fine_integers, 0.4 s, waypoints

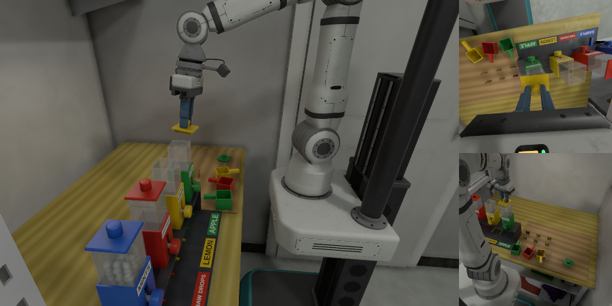R 433 92 346, 11 10 -99, 9 99 11, 19. Base. Camera 275 688 549, 6 -90 -43, -100 -8 2
43294,9185,34576,1467,30269,1578,1872,0,0,0

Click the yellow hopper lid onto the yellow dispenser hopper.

44890,18467,36829,656,30107,2057,1107,0,1,0
